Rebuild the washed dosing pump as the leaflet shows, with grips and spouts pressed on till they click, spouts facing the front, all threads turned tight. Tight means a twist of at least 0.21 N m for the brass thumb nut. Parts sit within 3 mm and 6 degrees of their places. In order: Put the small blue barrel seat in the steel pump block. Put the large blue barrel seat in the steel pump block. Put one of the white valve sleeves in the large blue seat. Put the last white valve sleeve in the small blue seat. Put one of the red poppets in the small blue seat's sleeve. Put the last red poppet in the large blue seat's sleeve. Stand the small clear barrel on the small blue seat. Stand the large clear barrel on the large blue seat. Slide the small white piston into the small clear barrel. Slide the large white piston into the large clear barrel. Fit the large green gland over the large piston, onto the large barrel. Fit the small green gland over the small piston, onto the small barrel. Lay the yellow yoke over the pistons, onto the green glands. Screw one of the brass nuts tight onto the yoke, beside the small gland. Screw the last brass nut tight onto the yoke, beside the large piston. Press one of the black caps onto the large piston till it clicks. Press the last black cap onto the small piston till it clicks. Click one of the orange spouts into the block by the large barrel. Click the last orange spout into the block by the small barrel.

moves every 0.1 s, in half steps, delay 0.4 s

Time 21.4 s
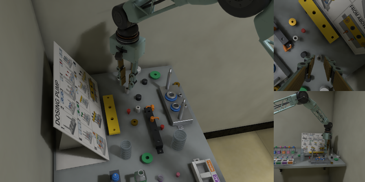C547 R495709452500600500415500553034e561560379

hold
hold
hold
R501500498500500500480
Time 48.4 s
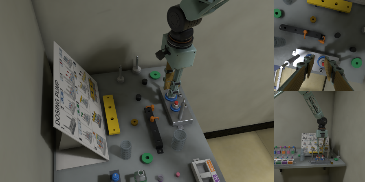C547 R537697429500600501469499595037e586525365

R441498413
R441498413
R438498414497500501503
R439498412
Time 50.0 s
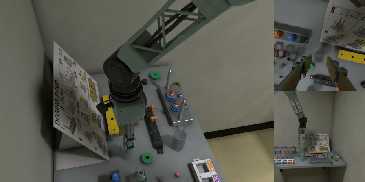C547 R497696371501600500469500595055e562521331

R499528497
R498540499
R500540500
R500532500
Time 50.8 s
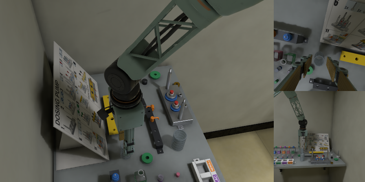C547 R497706371501600500469500595055e557526334

R500500500502500501480
hold
hold
hold
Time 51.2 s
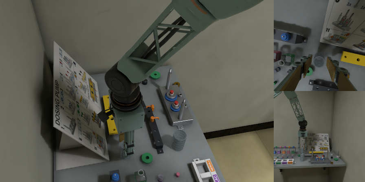C547 R497706371500600500469500595055e557527334

hold
hold
R500500500498500499495
hold
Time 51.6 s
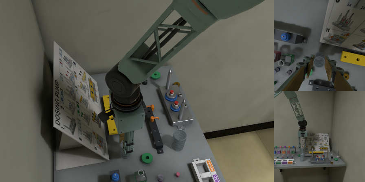C547 R497706371500600501469499595039e557526334

hold
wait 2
R509482508502498501500
R520466521502494501500
R541462543499490502500
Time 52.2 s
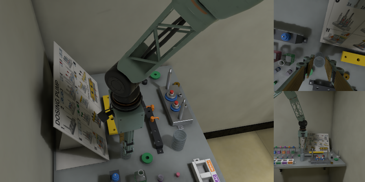C547 R497706371500600500469500595039e557527335

R558470564498486499500
R568472574498484499500
R570468575501484498500
R573470574502484497500
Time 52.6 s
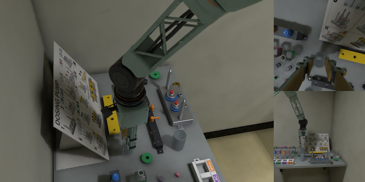C547 R503700377499600500463499593039e562522336

R570470575502484497500
R570470575502482497500
R570470575502482497500
R570472575502484497500
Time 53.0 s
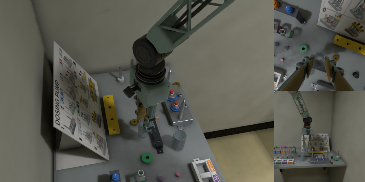C547 R519693394499600499452500588039e575518344

R570472575502484497500
R570478575502484497500
R565488571502484497500
R549502556502488497500
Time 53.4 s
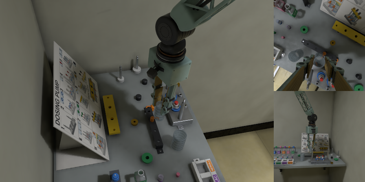C547 R532688408499600499442500581039e587515351

R534510535502492497500
R515508517
hold
hold
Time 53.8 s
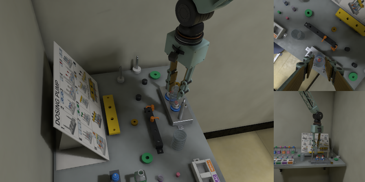C547 R546685423499600499433500574039e595515358

hold
R498510499
R498518499
R498524499
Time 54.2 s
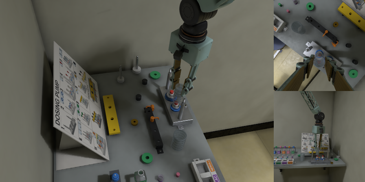C547 R548686425500600500432500573039e595515359

R501524498
R500528500
R500530500
R500526500
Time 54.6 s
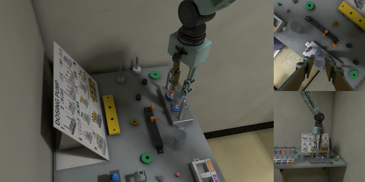C547 R548690425500600500432500573039e594517361

R501520498
R500512500
R500504500
hold
